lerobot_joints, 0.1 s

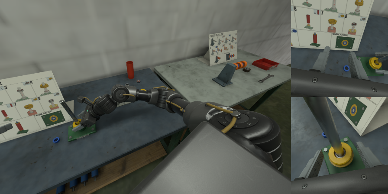R joints 55 25 -59 103 -47 -28 -106, 587 14 76, 44 71 -56, 85 -53 0, 75. L joints 71 49 -52 123 -70 -35 -59, 604 223 213, 75 -34 -56, -41 -91 0, 41. Torso joints 747. Base. Head -39 44. Camera 114 -52 567, 56 -46 -69, -63 -77 0
{"right_j1.pos": 55.0, "right_j2.pos": 24.7, "right_j3.pos": -59.3, "right_j4.pos": 102.5, "right_j5.pos": -47.0, "right_j6.pos": -27.6, "right_j7.pos": -105.9, "right_grip.pos": 68, "left_j1.pos": 70.8, "left_j2.pos": 49.4, "left_j3.pos": -52.5, "left_j4.pos": 123.3, "left_j5.pos": -70.2, "left_j6.pos": -34.7, "left_j7.pos": -59.3, "left_grip.pos": 38, "t1.pos": 746.9, "forward.pos": 0.0, "left.pos": 0.0, "turn_left.pos": 0.0, "pan.pos": -39.2, "tilt.pos": 43.7}

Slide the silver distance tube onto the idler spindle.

{"right_j1.pos": 55.7, "right_j2.pos": 27.7, "right_j3.pos": -58.2, "right_j4.pos": 106.9, "right_j5.pos": -49.5, "right_j6.pos": -27.3, "right_j7.pos": -102.3, "right_grip.pos": 68, "left_j1.pos": 71.0, "left_j2.pos": 49.3, "left_j3.pos": -52.5, "left_j4.pos": 123.5, "left_j5.pos": -70.4, "left_j6.pos": -34.8, "left_j7.pos": -59.0, "left_grip.pos": 38, "t1.pos": 747.0, "forward.pos": 0.0, "left.pos": 0.0, "turn_left.pos": 0.0, "pan.pos": -39.1, "tilt.pos": 43.7}
